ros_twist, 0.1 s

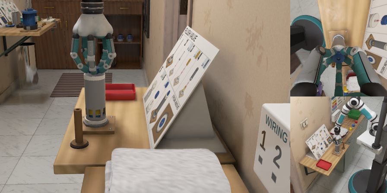R 461 193 919, 0 0 -100, 72 -69 0, 27, tips 0 -22 146, 21 -7 146, 13 17 145, -12 18 146, -21 -7 145. Camera 758 -690 1157, -16 93 -33, 98 18 2

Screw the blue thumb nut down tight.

twist: {linear: {x: 0.000, y: 0.000, z: 0.000}, angular: {x: -0.03, y: 0.03, z: -1.96}}
gripper: {position: 0.013}
thumb: {thumb_x: 0.000, thumb_y: 0.000, thumb_z: 0.000}
index: {index_x: 0.000, index_y: 0.000, index_z: 0.000}
middle: {middle_x: 0.000, middle_y: 0.000, middle_z: 0.000}
ring: {ring_x: 0.000, ring_y: 0.000, ring_z: 0.000}
little: {little_x: 0.000, little_y: 0.000, little_z: 0.000}
